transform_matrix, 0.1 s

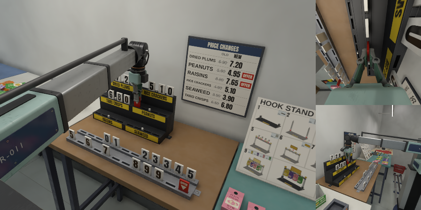R 223 -830 156, 0 0 -100, -1 -100 0, 5. Base. Camera -296 -53 612, 41 -78 -46, -87 -49 5
matrix: 1.000 -0.008 0.003 0.223 -0.008 -1.000 0.000 -0.830 0.003 0.000 -1.000 0.156; gripper: 0.005
base: 0.000 0.000 0.000

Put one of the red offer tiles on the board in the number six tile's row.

matrix: 1.000 -0.008 0.002 0.223 -0.008 -1.000 0.000 -0.830 0.002 0.000 -1.000 0.150; gripper: 0.000
